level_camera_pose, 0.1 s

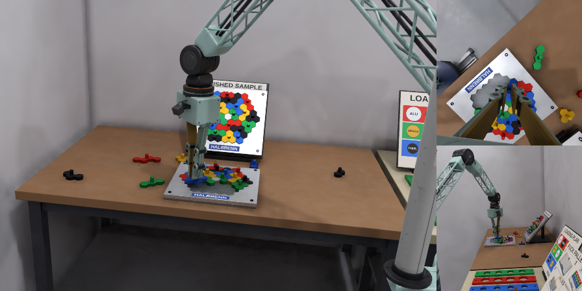R -41 549 1300, 0 100 0, -55 0 83, 11. Base. Camera 609, 2 34 94, 100 -5 0
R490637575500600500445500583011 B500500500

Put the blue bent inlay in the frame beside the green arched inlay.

R490638575500600500445500583000
